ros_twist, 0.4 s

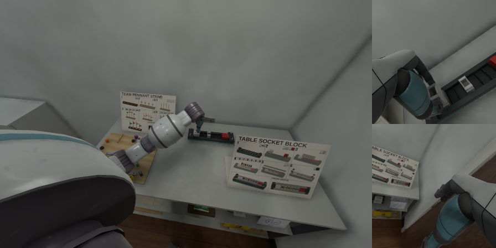R 151 -499 588, 0 0 -100, 100 0 0, 119, tips 21 -14 152, 30 130 154, 6 130 154. L 674 311 108, 0 -2 -100, -92 -38 1, 23, tips 21 -29 153, 23 -89 154, 9 -56 78. Base. Head 34 44. Camera 125 45 731, 59 40 -70, 56 -83 0

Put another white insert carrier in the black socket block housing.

right_twist: {linear: {x: 0.000, y: 0.000, z: 0.000}, angular: {x: 0.00, y: 0.00, z: 0.00}}
right_gripper: {position: 0.119}
right_thumb: {thumb_x: 0.000, thumb_y: 0.000, thumb_z: 0.000}
right_index: {index_x: 0.000, index_y: 0.000, index_z: 0.000}
right_middle: {middle_x: 0.000, middle_y: 0.000, middle_z: 0.000}
left_twist: {linear: {x: 0.037, y: -0.040, z: -0.021}, angular: {x: -0.01, y: 0.01, z: 0.14}}
left_gripper: {position: 0.008}
left_thumb: {thumb_x: 0.000, thumb_y: 0.000, thumb_z: 0.000}
left_index: {index_x: 0.000, index_y: 0.000, index_z: 0.000}
left_middle: {middle_x: 0.000, middle_y: 0.000, middle_z: 0.000}
cmd_vel: {linear: {x: 0.000, y: 0.000}, angular: {z: 0.000}}
head: {pan: 0.00, tilt: 0.00}
